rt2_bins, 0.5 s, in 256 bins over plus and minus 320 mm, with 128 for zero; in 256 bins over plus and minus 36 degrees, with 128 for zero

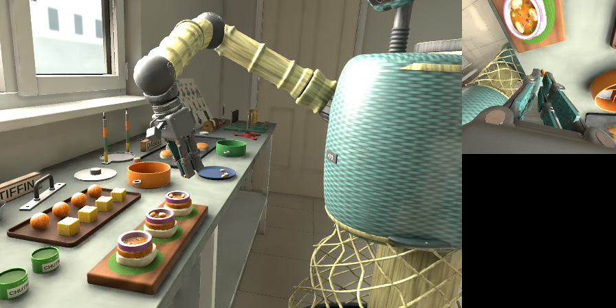R 598 69 98, -36 -14 -92, 56 -82 -9, 8. Camera 640 855 331, -17 -95 -24, -99 16 5

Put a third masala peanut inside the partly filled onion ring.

0 143 179 128 137 134 77 243
